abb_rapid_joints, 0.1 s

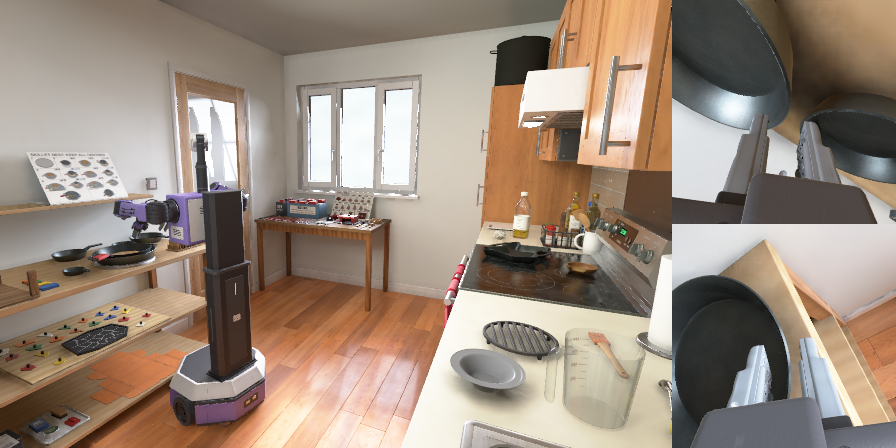R joints 104 16 44 54 -50 -34 49, 767 -157 72, 58 20 -79, -10 -95 -31, 25. L joints 91 9 76 58 -98 -69 -66, 727 43 72, 61 4 -79, -45 84 -31, 25. Torso joints 706. Base. Camera -1618 1151 574, 57 -80 -19, -82 -58 0
T_ROB_R: MoveAbsJ [104.2,16.1,44.0,54.3,-49.5,-34.4,49.3], vmax, fine, tool0;
T_ROB_R: g_MoveTo 25.0;
T_ROB_L: MoveAbsJ [90.6,8.8,76.3,58.3,-97.9,-68.8,-65.6], vmax, fine, tool0;
T_ROB_L: g_MoveTo 25.0;
Set_torso [705.9];
Set_base [0.0,0.0,0.0];

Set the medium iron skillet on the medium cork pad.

T_ROB_R: MoveAbsJ [100.1,14.3,46.3,49.3,-46.9,-36.9,46.5], vmax, fine, tool0;
T_ROB_L: MoveAbsJ [88.2,6.4,76.4,53.1,-96.5,-66.2,-70.0], vmax, fine, tool0;
